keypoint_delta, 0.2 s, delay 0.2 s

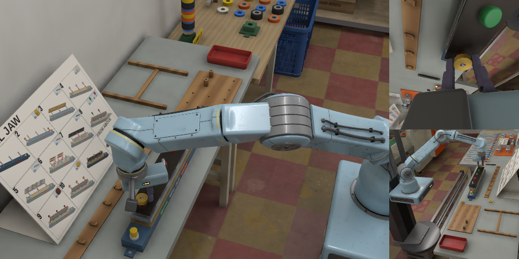R -143 894 771, 0 100 0, 96 0 28, 29. Base. Camera 1003, 0 66 75, 100 0 0

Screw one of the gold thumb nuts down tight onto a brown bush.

R501500512520500537486500466 B500500500
